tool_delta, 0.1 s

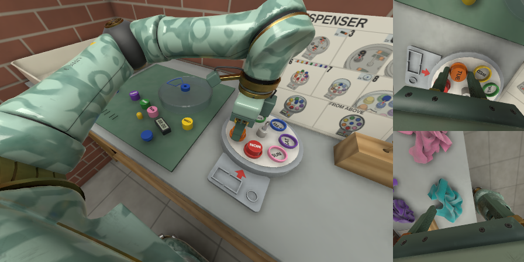R 543 112 -194, 0 100 0, -52 0 -85, 110. L 115 267 229, 0 100 0, 47 0 88, 43. Base. Head 32 50. Camera 330, 0 77 64, 100 0 0

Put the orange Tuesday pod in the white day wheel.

R500500500 L501500501500500500509 B500500500
